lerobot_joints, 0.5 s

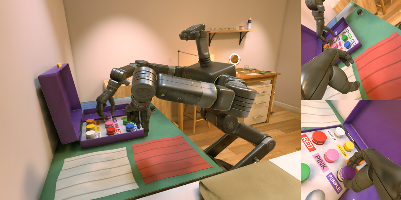R joints 117 20 -98 75 82 -57 35, 675 -20 79, 0 0 -100, 90 43 0, 35, tips 15 20 124, 24 70 125, 6 70 125, -10 43 56, -22 42 51. L joints 116 53 -85 64 127 -95 -72, 567 331 137, 0 0 -100, 0 100 0, 51, tips 15 -14 124, 24 -79 125, 6 -79 125, -10 -40 66, -21 -39 59. Torso joints 130. Base. Camera 711 907 440, -28 -91 -31, -95 31 -4
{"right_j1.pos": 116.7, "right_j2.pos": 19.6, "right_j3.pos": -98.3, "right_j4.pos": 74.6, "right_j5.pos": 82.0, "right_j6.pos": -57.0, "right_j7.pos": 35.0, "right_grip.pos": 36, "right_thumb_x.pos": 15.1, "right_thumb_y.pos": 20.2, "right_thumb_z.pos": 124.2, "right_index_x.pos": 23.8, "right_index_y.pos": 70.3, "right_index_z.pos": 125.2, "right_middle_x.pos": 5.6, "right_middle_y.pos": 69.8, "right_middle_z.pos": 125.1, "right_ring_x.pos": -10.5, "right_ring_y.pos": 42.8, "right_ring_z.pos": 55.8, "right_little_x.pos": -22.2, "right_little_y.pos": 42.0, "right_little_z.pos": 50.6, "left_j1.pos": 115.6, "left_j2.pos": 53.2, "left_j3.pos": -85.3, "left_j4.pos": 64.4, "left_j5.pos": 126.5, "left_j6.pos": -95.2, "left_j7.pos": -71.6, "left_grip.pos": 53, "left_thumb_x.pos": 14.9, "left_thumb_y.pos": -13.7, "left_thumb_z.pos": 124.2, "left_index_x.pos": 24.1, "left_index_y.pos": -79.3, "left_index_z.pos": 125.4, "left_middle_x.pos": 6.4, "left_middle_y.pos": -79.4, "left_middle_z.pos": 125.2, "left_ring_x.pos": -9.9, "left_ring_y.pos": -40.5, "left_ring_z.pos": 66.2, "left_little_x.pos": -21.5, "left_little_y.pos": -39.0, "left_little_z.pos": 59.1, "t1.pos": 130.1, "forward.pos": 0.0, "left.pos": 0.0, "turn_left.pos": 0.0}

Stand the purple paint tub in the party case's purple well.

{"right_j1.pos": 115.8, "right_j2.pos": 19.9, "right_j3.pos": -98.6, "right_j4.pos": 75.2, "right_j5.pos": 81.0, "right_j6.pos": -56.3, "right_j7.pos": 35.6, "right_grip.pos": 21, "right_thumb_x.pos": 15.8, "right_thumb_y.pos": 31.6, "right_thumb_z.pos": 122.2, "right_index_x.pos": 23.0, "right_index_y.pos": 65.0, "right_index_z.pos": 124.2, "right_middle_x.pos": 5.6, "right_middle_y.pos": 63.9, "right_middle_z.pos": 123.2, "right_ring_x.pos": -10.7, "right_ring_y.pos": 43.1, "right_ring_z.pos": 55.7, "right_little_x.pos": -21.5, "right_little_y.pos": 41.2, "right_little_z.pos": 51.0, "left_j1.pos": 115.6, "left_j2.pos": 53.2, "left_j3.pos": -85.3, "left_j4.pos": 64.4, "left_j5.pos": 126.5, "left_j6.pos": -95.2, "left_j7.pos": -71.7, "left_grip.pos": 53, "left_thumb_x.pos": 14.9, "left_thumb_y.pos": -13.5, "left_thumb_z.pos": 124.3, "left_index_x.pos": 24.1, "left_index_y.pos": -79.3, "left_index_z.pos": 125.4, "left_middle_x.pos": 6.4, "left_middle_y.pos": -79.4, "left_middle_z.pos": 125.2, "left_ring_x.pos": -9.9, "left_ring_y.pos": -40.5, "left_ring_z.pos": 66.2, "left_little_x.pos": -21.3, "left_little_y.pos": -39.0, "left_little_z.pos": 59.2, "t1.pos": 130.1, "forward.pos": 0.0, "left.pos": -0.1, "turn_left.pos": 0.0}
